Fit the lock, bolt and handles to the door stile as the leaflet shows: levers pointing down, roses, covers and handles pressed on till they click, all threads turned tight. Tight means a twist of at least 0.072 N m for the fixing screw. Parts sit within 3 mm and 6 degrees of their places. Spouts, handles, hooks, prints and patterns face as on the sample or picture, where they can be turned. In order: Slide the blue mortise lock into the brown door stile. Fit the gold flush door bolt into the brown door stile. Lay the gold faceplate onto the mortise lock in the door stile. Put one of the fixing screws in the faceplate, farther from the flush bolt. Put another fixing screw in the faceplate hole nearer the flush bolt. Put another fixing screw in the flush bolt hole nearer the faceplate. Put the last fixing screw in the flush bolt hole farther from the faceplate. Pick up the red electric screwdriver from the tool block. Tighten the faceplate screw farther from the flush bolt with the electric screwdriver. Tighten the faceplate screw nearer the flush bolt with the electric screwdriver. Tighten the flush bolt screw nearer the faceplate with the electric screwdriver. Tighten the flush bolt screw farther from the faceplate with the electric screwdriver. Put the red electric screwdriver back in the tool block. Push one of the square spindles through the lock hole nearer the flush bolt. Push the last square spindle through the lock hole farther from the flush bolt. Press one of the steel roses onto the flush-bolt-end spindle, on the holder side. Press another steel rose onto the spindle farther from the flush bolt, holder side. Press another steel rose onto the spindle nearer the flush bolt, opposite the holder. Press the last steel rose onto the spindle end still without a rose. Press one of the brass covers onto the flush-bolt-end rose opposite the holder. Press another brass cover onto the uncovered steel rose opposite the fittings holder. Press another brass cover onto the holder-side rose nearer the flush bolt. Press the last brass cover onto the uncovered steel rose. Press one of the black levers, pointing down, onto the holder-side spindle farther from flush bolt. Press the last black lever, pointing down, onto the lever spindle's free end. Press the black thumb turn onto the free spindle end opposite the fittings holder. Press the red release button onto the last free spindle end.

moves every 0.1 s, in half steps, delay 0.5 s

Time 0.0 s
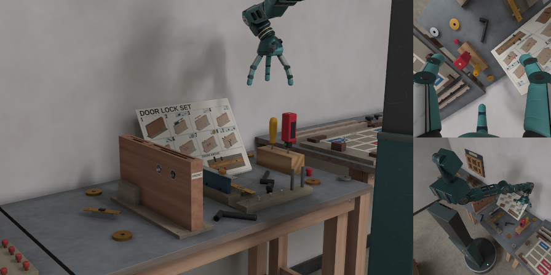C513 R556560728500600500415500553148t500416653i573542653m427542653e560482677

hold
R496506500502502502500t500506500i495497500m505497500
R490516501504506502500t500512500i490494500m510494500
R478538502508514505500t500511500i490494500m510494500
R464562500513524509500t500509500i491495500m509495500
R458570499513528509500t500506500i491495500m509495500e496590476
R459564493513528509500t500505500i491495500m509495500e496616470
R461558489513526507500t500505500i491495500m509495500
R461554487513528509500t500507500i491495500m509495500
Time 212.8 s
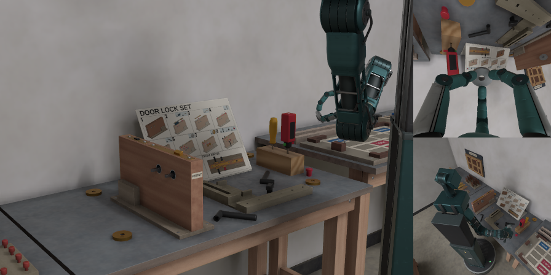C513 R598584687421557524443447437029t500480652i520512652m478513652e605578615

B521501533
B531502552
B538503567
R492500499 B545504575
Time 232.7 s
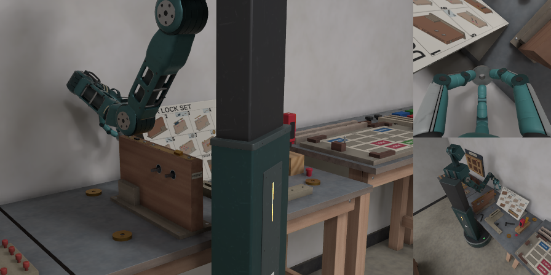C513 R427596682525590535434542438029t500477651i521512653m482511652e449572611

R578420491514520501500
R577420489508516497500
R579422486504512496500
R581424484502508494500
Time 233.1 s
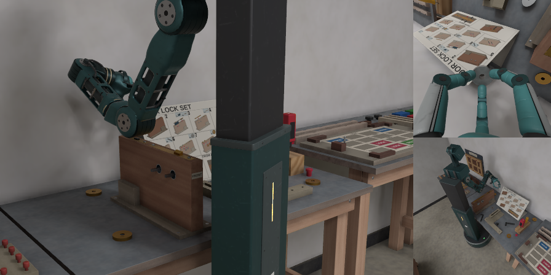C513 R440577680536578550419553475029t500477651i521512653m482511652e449573610

R583428482502508494500
R581430482504510494500
R575436489510516495500
R564446494514518497500
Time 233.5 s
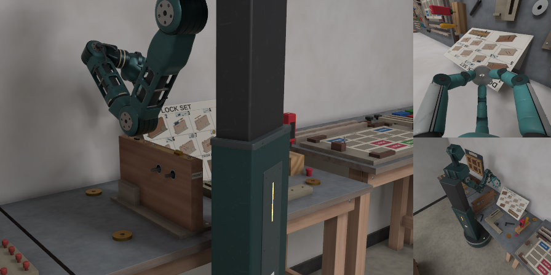C513 R456560678543573553416554494029t500477651i521512653m482511652e451572613

R546462499512516499500
R528476500510512499500
R514488501
hold
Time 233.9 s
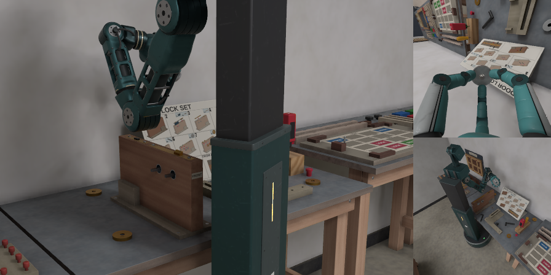C513 R473545674549571551418557500029t500477651i521512653m482511652e452570618

hold
hold
hold
hold
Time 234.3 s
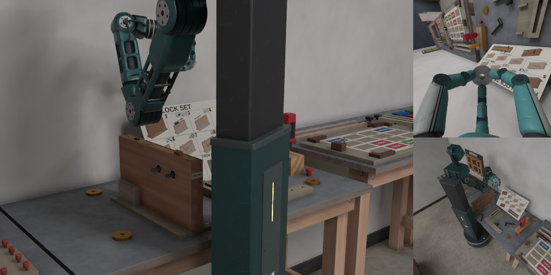C513 R483536673555567551419557513029t500477651i521512653m482511652e453568623

R498500502
hold
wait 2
B497500499
B488500495
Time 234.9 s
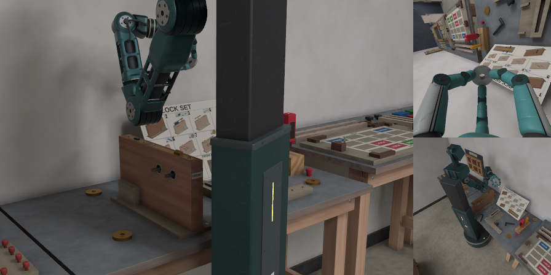C513 R484536673555566551419557514029t500477651i521512653m482511652e454568624

B475500489
B461501483
B450501478
B441501476
B436501475
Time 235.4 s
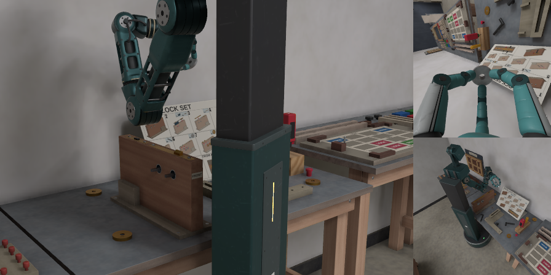C513 R484536674555566551419557514029t500477651i521512653m482511652e454567624

R500500498 B434502473
B435502472
R500500500 B439502475
B446501479
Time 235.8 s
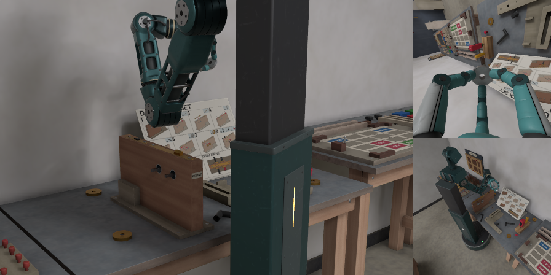C513 R503536666558566548420557518029t500477651i521512653m482511652e468567618

B456501483
R492500503 B467501487
B480500492
B493500500
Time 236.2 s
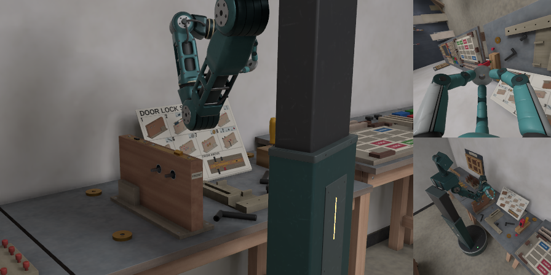C513 R534536651561566544422557524029t500477651i521512653m482511652e495568607

B502500508
B506500518
B508500528
B511501539
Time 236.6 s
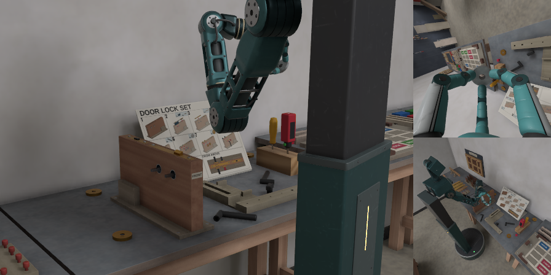C513 R553535640563566541423557528029t500477651i521512653m482511652e513568597

B514501548
R496500498 B516501556
B518501563
B520502570
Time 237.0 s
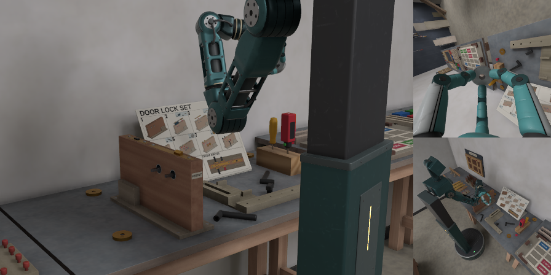C513 R549536641562566542422557526029t500477651i521512653m482511652e513567596

B521502576
B523502580
B524502582
B524502584
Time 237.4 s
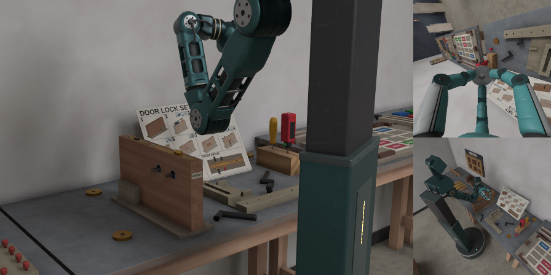C513 R529536643555566551419557514029t500477651i521512653m482511652e501567593

R498500500 B524502584
B524502583
B523502581
B522502578
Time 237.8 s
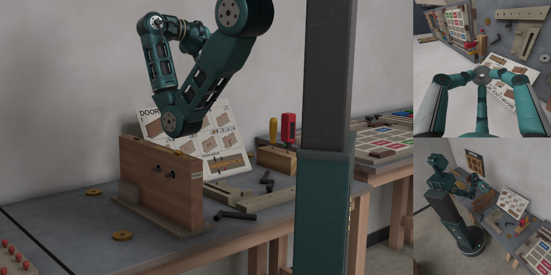C513 R499536640543566562418557496029t500477651i521512653m482511652e483567586

B520502572
B519502565
B516502557
B514501549
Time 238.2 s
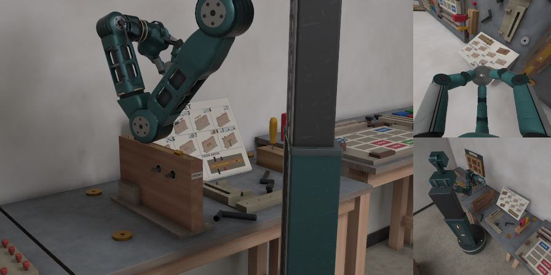C513 R467536629527566570421557477029t500477651i521512653m482511652e464567573

B511501541
B509501532
R502500502 B506501522
B503501511
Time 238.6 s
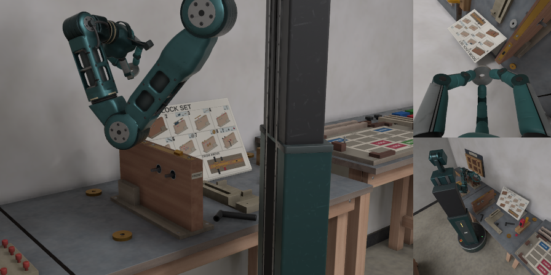C513 R442536614512566574428557461029t500477651i521512653m482511652e451567558

R502500504
hold
hold
hold
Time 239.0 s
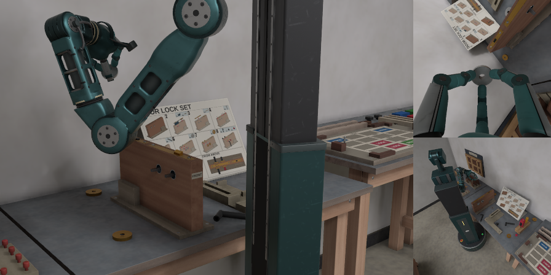C513 R431536605504566575432557454029t500477651i521512653m482511652e445567549

hold
R502510498502500494500 B500500500
R506524498501502486500
R510546497502502474500
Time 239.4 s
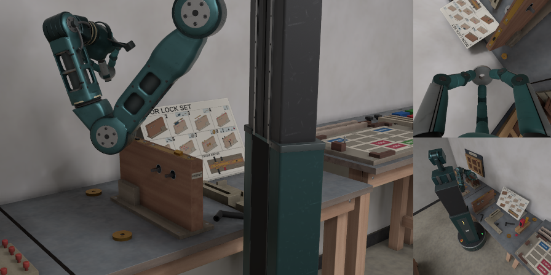C513 R430536604503566575433557453029t500477651i521512653m482511652e445567548

R512564497503502462500
R516586495502502448500
R518600493500502438500
R521606491497502434500
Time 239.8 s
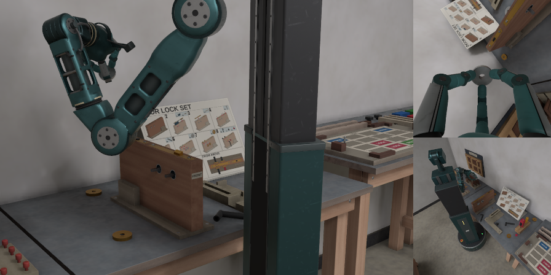C513 R431537604505565576434559453029t500477651i521512653m482511652e445568547

R523606490497504432500
R524606492493504432500
R522606492491504432500
R522608492487504433500
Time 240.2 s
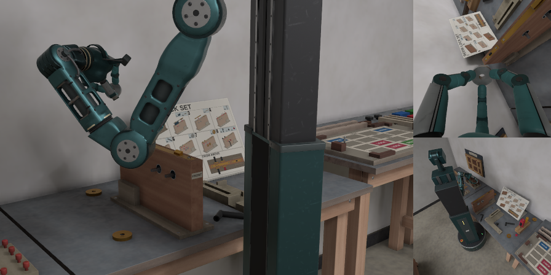C513 R434551603525560576454577455029t500477651i521512653m482511652e456575545

R524612492485504433500
R526612492481506433500
R526608494479508435500
R528592496478508439500
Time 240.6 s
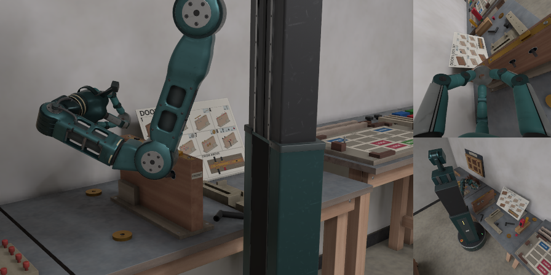C513 R439573601553542574494588453029t500477651i521512653m482511652e470581542

R528574500478508445500
R524550504483506461500
R521528507488504477500
R515512507493502488500
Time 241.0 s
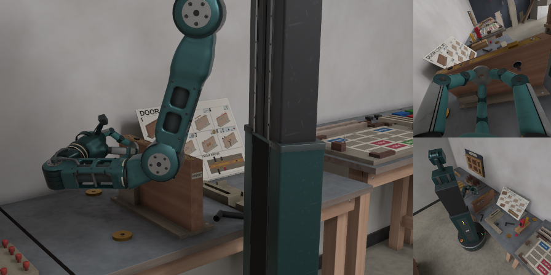C513 R445595600571519568533576444029t500477651i521512653m481511652e474582542

R510504505t500506498i487493494m510494496
R504500504
R500500502500500502500m510494495
hold
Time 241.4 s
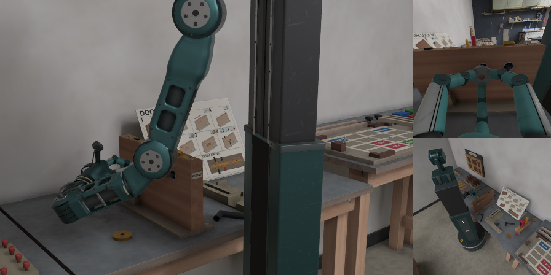C513 R450608600578501563553553433029t500477651i521512653m481511652e470581543

hold
hold
R504500504500504500500
R511502509502506500500
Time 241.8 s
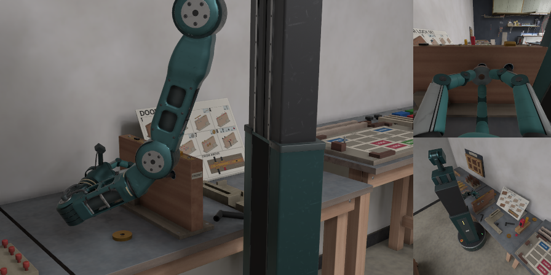C513 R452609601578500562554550432029t500477651i521512653m482511652e471581543

R517504515502506498500
R521502517
R521500517
R521500515
R519500513
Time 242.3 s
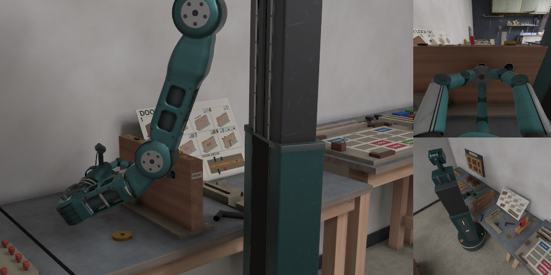C513 R453609601579500561553550431029t500477652i521512653m482511652e470581544

R515500511
R509500509
R508500505
R506500504
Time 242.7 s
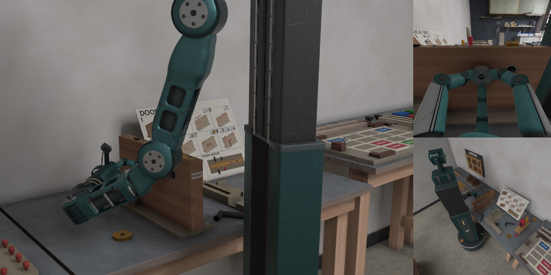C513 R457609605581499559552550430029t500477652i521512653m482511652e472581545

Rt500507497i486492493
Rt500506497i487493494
hold
hold
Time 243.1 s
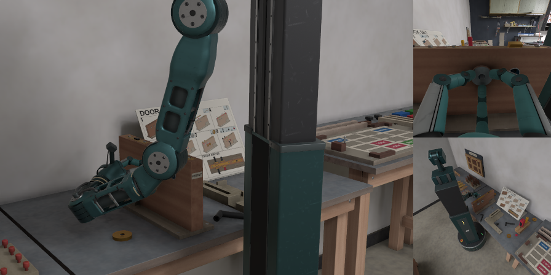C513 R459609607581499559552550430029t500477652i521512653m482511652e475582545

Rt500506498
hold
hold
hold
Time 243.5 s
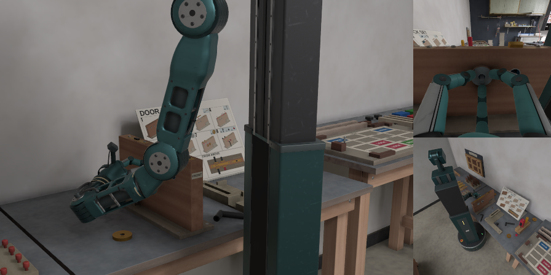C513 R460609607581499559552550431029t500477651i521512653m481511652e476582545

R504500504
R511500507
R515500511t500507497
R519500515t500508497i485491493m512493494
R523500518t500509496i483490492m514492493
R525500520t500510496i482490491m515491492
R525500520
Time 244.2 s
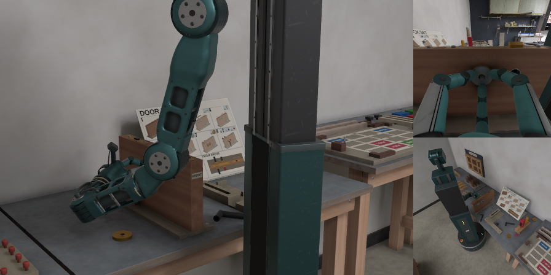C513 R460609607581499559552550431029t500477651i521512653m481511652e476582545

R525500520
hold
hold
R517500515
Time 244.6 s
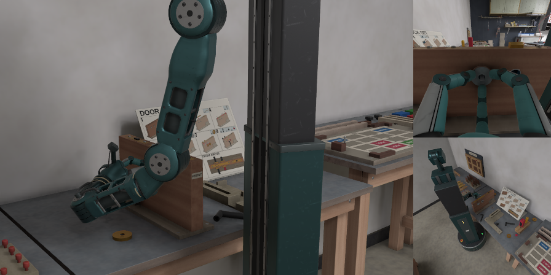C513 R460609607580499560552550431029t500477651i521512653m481511651e477583545

R511500509i483490492m515492493
R506500506t500505498i489493495m509495496
R502500502t500495500i500500498m497501499
R502500502t500489501i508505500m490506501
R500500500t500487502i510506500m488507501
R496500498t500487503i509505501
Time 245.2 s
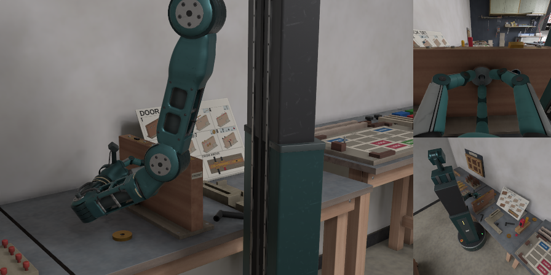C513 R461609607580499559552550431029t500477651i521512652m481511651e477583545

R489500493t500495501i504502501m496502501
R479500483t500500501
R470498476500500502500t500502500
R468488476499504512500
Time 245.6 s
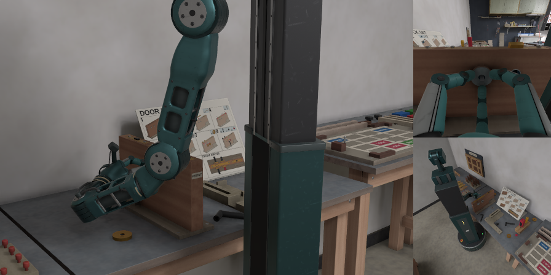C513 R461609607581499559552550431033t500475650i522513651m479512651e476583545

R469476480500508522500
R479450493498514536500
R491426509499520546500
R508412524497526548500
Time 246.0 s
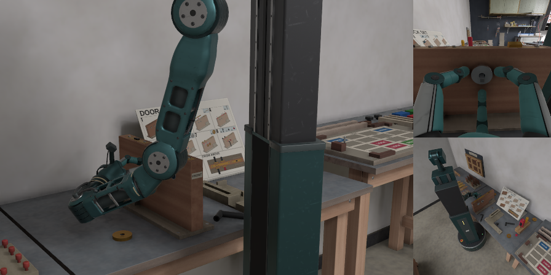C513 R458609606581499559552550431054t500464653i530518653m470517652e474582545

R518412531493528547500
R529414538489528543500
R533418544487530541500
R538422550489534537500
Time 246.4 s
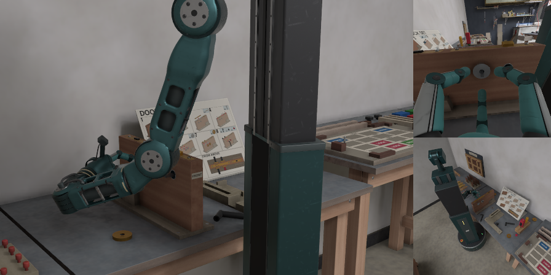C513 R452605602583511555540557428053t500465653i530518653m470517653e471581544

R540426551490536535500
R535436546492534529500
R531450540494530522500
R520466529495520514500
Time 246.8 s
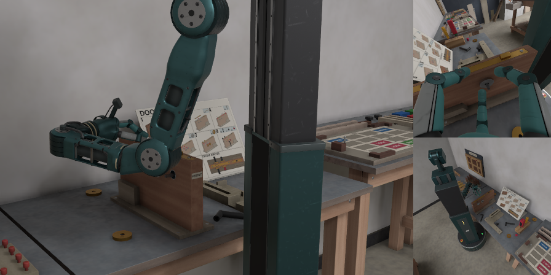C513 R455588607582542538505561421053t500465653i530518653m470517653e470581548

R513480519497512508500
R505490508498506504500
hold
hold
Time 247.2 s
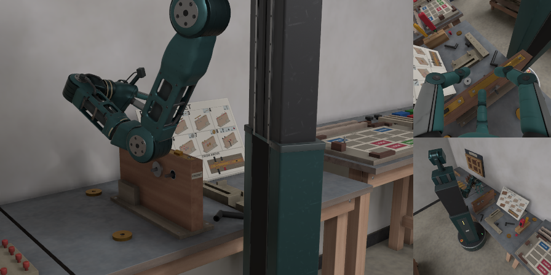C513 R463574616575565514471551419053t500465653i530518653m470517653e463575561

hold
B500500496
B499500486
B498500478
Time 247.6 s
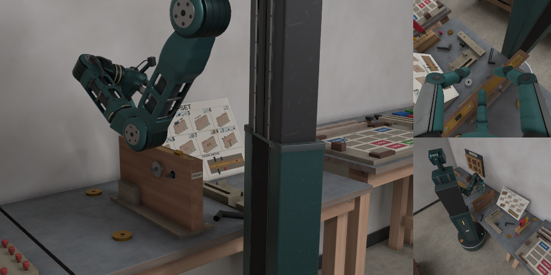C513 R466569621570571504458546422053t500465653i530518653m470517653e460571569

B498500480
hold
hold
hold
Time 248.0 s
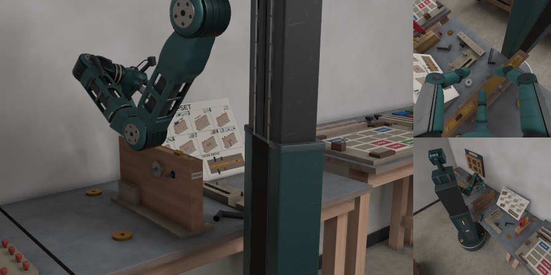C513 R466569621570571503458546422053t500465653i530518653m470517653e460571569

R500508504502502504500 B500500500
R505520514503506508500
R512538527505512516500
R517556539508516524500
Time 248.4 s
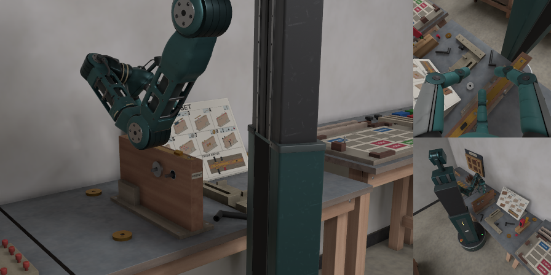C513 R471569623570571500454546424053t500465653i530518653m470517653e462572572

R521572549508520534500
R524582554509524537500
R524588558511528539500
R522590559511530537500
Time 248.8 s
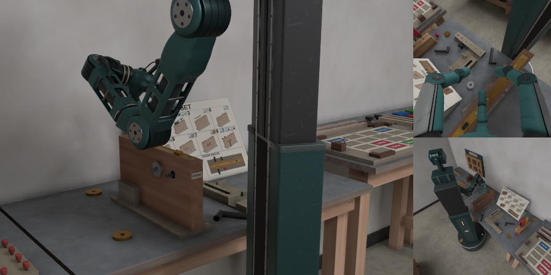C513 R471571625568573499451545426053t500465653i530518653m470517653e463572572

R520590555510532535500
R516592553510534533500
R511594547512538533500
R507594540514542533500
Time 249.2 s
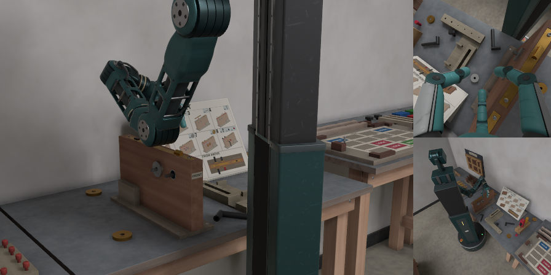C513 R475587635549587495430535438053t500465653i530518653m470517653e468571577

R506586530514538531500
R505574520514532527500
R505552510511520517500
R502534504509510509500
